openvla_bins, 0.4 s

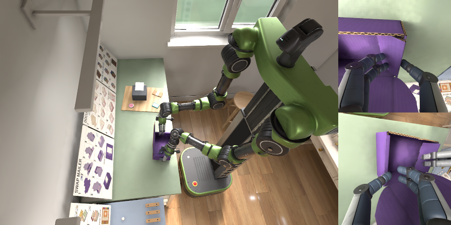R -63 148 1441, -11 90 42, 23 43 -87, 12, tips 0 -14 145, 12 15 147, -12 15 147. L -55 308 1369, -47 51 72, -4 80 -60, 26, tips 0 19 145, 12 -28 146, -12 -19 146. Base. Camera 1387, 6 -52 -85

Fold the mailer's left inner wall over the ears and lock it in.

128 128 128 128 128 128 93 128 128 128 128 128 128 128 128 128 125 127 127 123 132 135 40 128 126 128 128 132 127 128 130 127 128 128 128
